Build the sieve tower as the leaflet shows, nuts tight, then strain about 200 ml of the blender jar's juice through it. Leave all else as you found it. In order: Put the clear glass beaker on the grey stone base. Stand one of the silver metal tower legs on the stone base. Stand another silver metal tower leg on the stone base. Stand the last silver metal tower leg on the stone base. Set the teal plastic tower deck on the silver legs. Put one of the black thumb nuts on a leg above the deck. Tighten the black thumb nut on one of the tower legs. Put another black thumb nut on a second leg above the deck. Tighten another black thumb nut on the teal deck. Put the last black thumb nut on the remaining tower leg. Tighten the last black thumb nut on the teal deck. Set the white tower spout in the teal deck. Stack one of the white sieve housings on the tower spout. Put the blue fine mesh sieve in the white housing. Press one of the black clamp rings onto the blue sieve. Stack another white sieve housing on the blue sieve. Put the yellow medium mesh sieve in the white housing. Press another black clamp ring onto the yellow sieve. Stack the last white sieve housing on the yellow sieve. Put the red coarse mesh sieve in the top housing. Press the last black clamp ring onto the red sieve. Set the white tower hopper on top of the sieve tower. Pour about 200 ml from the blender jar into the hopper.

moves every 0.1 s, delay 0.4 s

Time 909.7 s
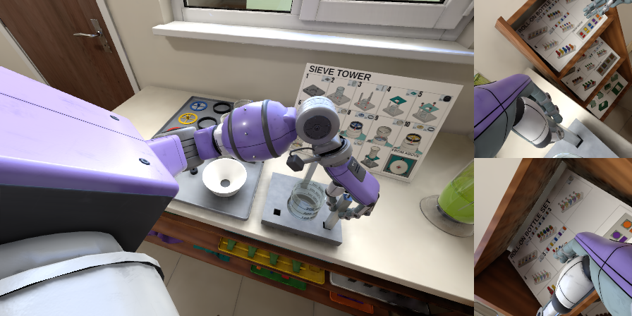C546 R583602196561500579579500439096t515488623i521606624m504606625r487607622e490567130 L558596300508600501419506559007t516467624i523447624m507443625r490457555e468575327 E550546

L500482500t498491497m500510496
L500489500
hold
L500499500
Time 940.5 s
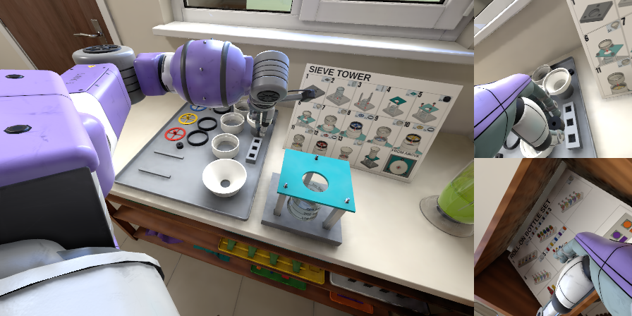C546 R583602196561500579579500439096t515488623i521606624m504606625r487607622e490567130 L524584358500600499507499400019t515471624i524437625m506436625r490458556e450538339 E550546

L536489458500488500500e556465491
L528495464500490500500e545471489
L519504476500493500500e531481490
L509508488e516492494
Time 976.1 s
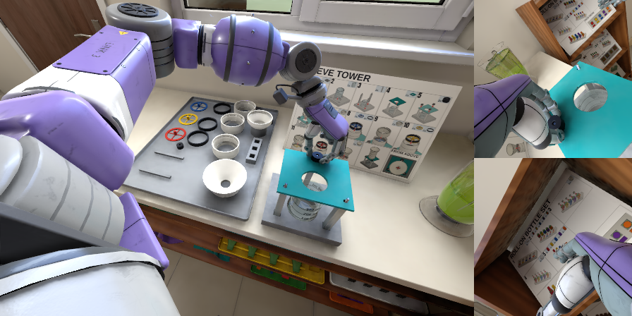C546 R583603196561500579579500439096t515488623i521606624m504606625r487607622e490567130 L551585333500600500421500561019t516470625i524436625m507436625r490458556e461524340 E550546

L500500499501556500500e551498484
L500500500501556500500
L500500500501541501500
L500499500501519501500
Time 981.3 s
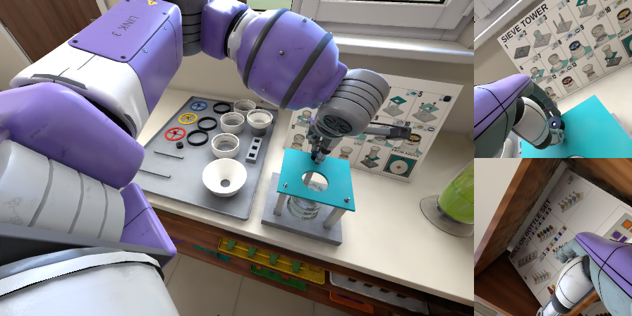C546 R583602196561500579579500439096t515488623i521606624m504606625r487607622e490567130 L551584333500600499463499407019t517470625i523436625m507436626r490460561e478514338 E550546

L500500501500541499500
L500500501500538500500r500499498
L501500501499537500500
L501500501499536499500e501518503
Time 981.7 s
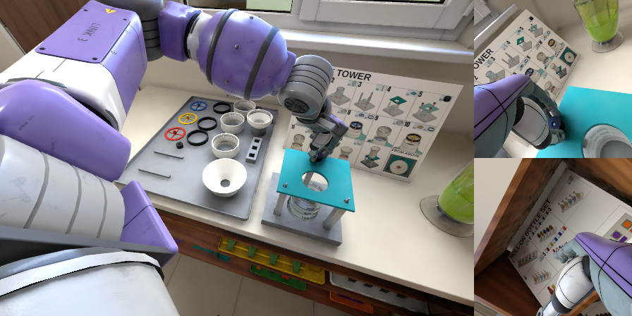C546 R583602196561500579579500439096t515488623i521606624m504606625r487607622e490567130 L551584332499600500411499455019t516470625i523436625m507436626r490459558e460517339 E550546

L501500501499525499500r500499499
hold
hold
L500500500500500500500t497488497
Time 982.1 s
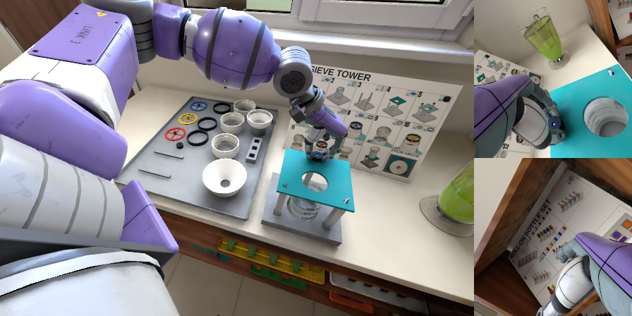C546 R583602196561500579579500439096t515488623i521606624m504606625r487607622e490567130 L551584332500600500400500510019t516470625i523436625m507436626r490458556e455518339 E550546

L500500500500501500500t497486496i499507498m499507497
L500500500500511500500t497480494i499509497m499510496r500500501
L500500501500523500500
L500500501500530500500i499509497
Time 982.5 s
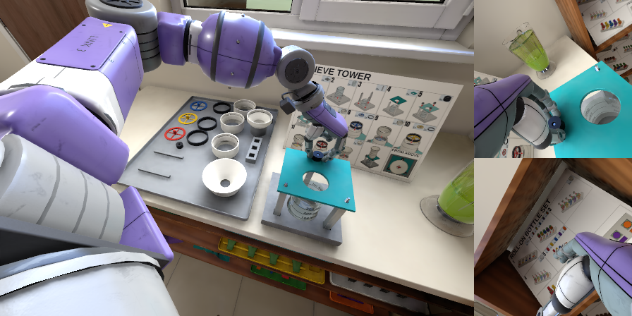C546 R583602196561500579579500439096t515488623i521606624m504606625r487607622e489567130 L551584333500600500403500525019t517470625i523436625m507436626r490457555e456521340 E550546

L500500500500531500500
L501499500500521500500
L501499500500509500500t496481493
L500500500500502500500
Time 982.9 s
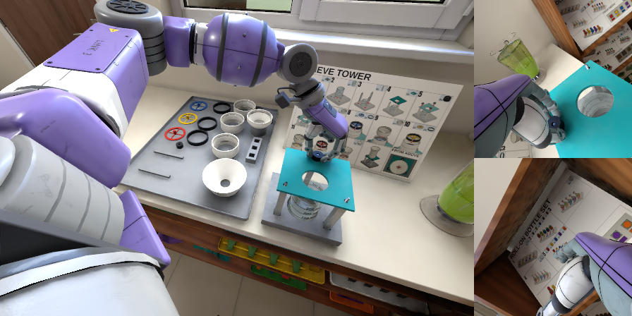C546 R583602196561500579579500439096t515488623i521606624m504606625r487607622e489567130 L551584333500600500411500545018t517469625i524437625m506436626r490457556e458523340 E550546

hold
hold
L501500500500513500500t495481494
L501499500500526500500e524503500
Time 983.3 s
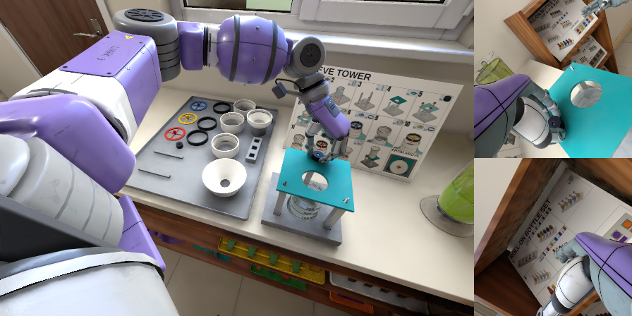C546 R583602196561500579579500439096t515488623i521606624m504606625r487607622e489567130 L551584333500600500425500566018t518469625i524437625m506436626r490457556e463526340 E550546

L501500499500532500500
L500499499500530500500
L500499499500519500500t494480493m501507497
hold
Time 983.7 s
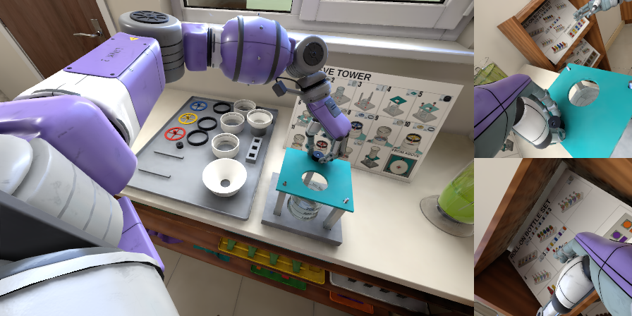C546 R583602196561500579579500439096t515488623i521606624m504606625r487607622e490567130 L551584333500600500434500575018t517469625i524437625m506436626r490457556e465527341 E550546

hold
Lt494485495i499507498m500505498
L500500499t498495498i500503499m500502499
Lt500501500i500499500m500499500
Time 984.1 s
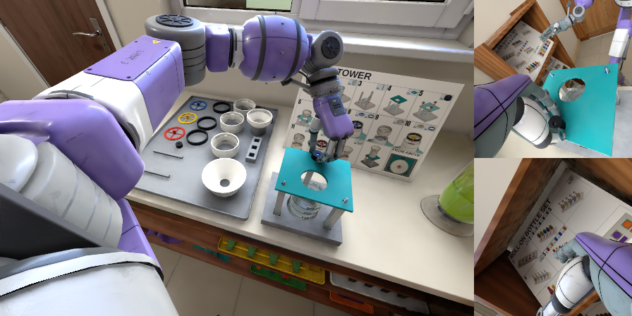C546 R582601196561500579579500439096t515488623i521606624m504606625r487607622e489566130 L551583333501600500463500593018t518470625i524436625m506438625r490457556e475528340 E550546

L500500499500497500500t500501500i500498500
L500499500500480500500t500501500i500498500m500498500e483494502
L499499501500462501500t499501500i500497500m500497500
L499499500500453500500t499505500i500494500m500494500r500501501
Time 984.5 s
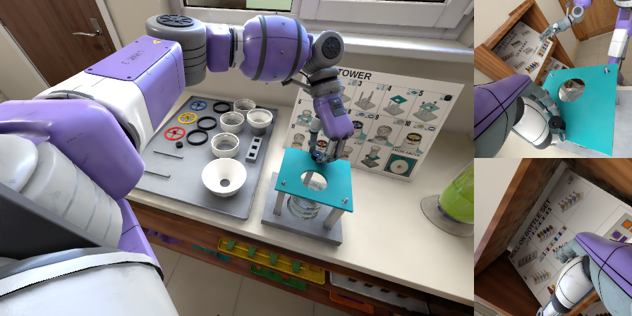C546 R582601196561500579579500439096t515488623i521606624m504606625r487607622e489566130 L551583332500600500463500593019t518471625i524436625m506438625r490457556e475528340 E550546

L499499500500452500500t498507499i500493500m500493500r500501505e464489499
L500498500500456499500t498505499i500495500m500494500r500502506
L501499499500460499500i500499500r500502506
L500499499499469499500t499500500r500501505
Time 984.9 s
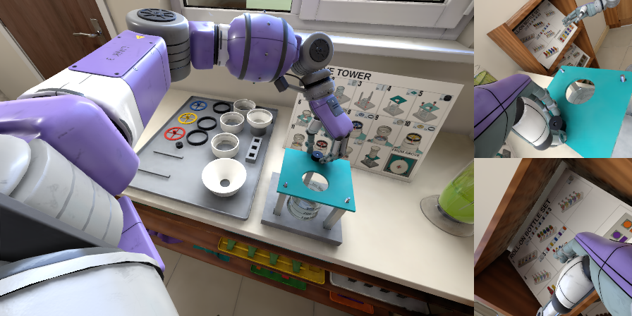C546 R582601196561500579579500439096t515488623i521606624m504606625r487607622e489567130 L551584333499600500431499572025t518473625i524433625m506434625r490457556e468526340 E550546

L500499500499484499500e496491498
Lr500500502
hold
hold
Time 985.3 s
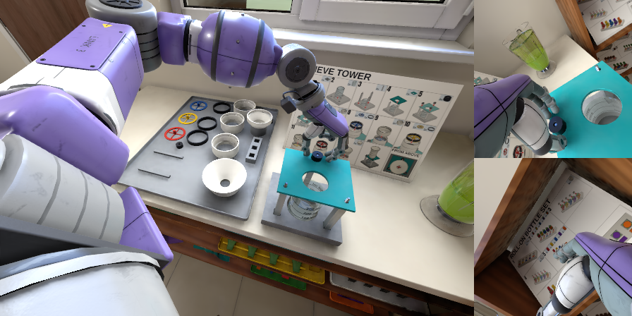C546 R583602196561500579579500439096t515488623i521606624m504606625r487607622e489567130 L551583332500600500402500519036t516479624i524428625m506428625r490460563e456522340 E550546

Le499505501
Re501499500 Le498515502
L500501500500499501500e497521501
Le497524501
